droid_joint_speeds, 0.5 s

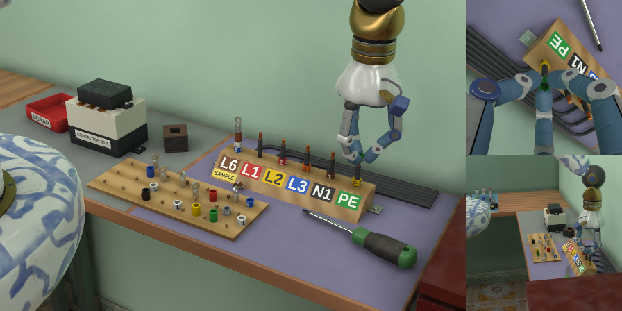R joints 23 57 6 73 -6 51 -128, 599 -196 807, 0 0 -100, -38 93 0, 8, tips 0 -12 146, 11 6 146, -11 6 146. Torso joints 519. Base. Camera -151 -544 1243, 69 54 -48, 62 -78 1

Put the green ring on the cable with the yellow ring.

[-0.01, 0.07, 0.00, -0.01, -0.01, -0.07, 0.00, 1.00, 0.000, 0.007, -0.004, -0.007, -0.005, -0.004, 0.008, -0.003, -0.005, 0.000, 0.000, 0.000, 0.000]
